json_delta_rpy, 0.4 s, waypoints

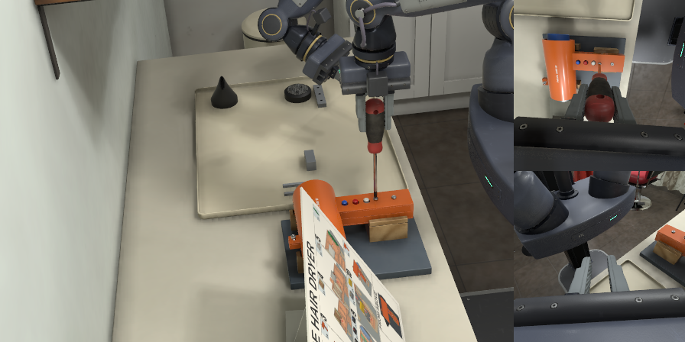R 370 -149 939, -72 54 -44, 60 80 0, 22. L 400 103 1016, 0 -1 -100, -100 4 0, 31. Base. Camera 617 1322 1810, -1 -81 -58, -99 7 -9

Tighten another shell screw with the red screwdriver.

{"right": {"rotation": {"roll": -0.1, "pitch": -0.1, "yaw": 0.1}}, "left": {"position": {"x": -0.6, "y": -0.3, "z": -5.2}, "rotation": {"roll": 0.0, "pitch": 0.0, "yaw": -19.6}, "grip": 0.00}}
